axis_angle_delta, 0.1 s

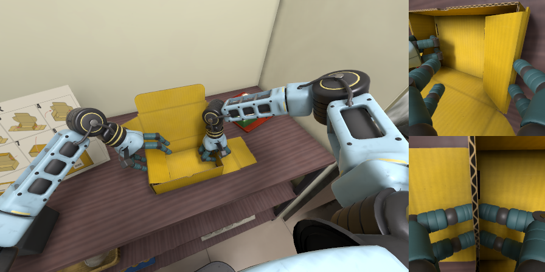R 468 -237 8, -10 1 -100, 12 99 0, 0, tips 19 -7 108, 19 7 108, -19 7 108, -19 -6 108. L 495 -26 115, -6 -53 -84, 10 84 -54, 88, tips 19 52 131, 19 -52 131, -19 -52 131, -19 52 131. Base. Camera 126 -34 574, 61 -28 -74, -42 -91 0

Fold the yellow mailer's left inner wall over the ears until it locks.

right position: -0.1 -0.2 -0.2; rotation: -0.13 0.99 0.07 0.7; thumb: 0.0 0.6 -0.4; index: 0.0 -0.8 -0.6; middle: 0.0 -0.8 -0.5; ring: 0.0 0.8 -0.6
left position: 0.0 0.0 0.0; rotation: -0.99 0.03 -0.13 0.1; gripper: 8.8; thumb: 0.0 -0.1 0.0; index: 0.0 0.0 0.0; middle: 0.0 0.0 0.0; ring: 0.0 -0.2 0.1
base: 0.0 0.0 0.0
